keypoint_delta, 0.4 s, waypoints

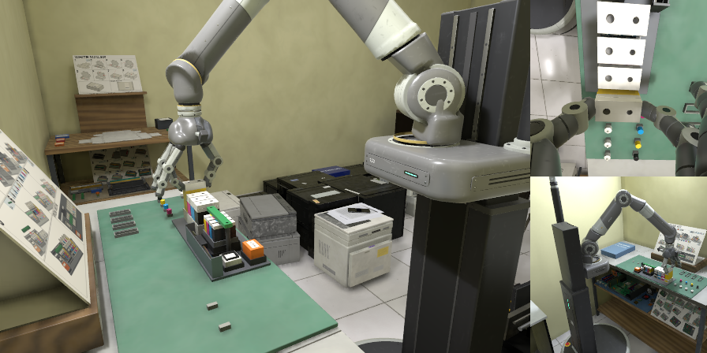R -200 273 912, -3 100 1, -89 -2 -46, 49, tips 0 -38 175, 30 96 176, 0 34 177, -30 96 176. Camera 394, -1 28 96, 100 3 0

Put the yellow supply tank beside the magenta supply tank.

R500504500486500494512501507t500535487i500500500m500450476r500500500
